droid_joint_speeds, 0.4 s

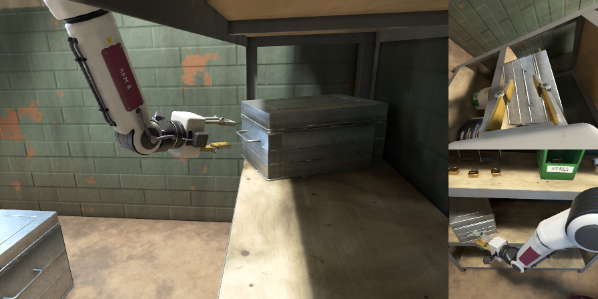R joints -65 101 60 9 -59 96, 389 702 579, 53 82 -22, 24 10 97, 50. Camera 493 -84 789, -13 94 -30, 99 13 -3

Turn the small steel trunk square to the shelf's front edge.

[0.01, 0.14, -0.39, 0.01, 0.25, -0.04, 0.75]
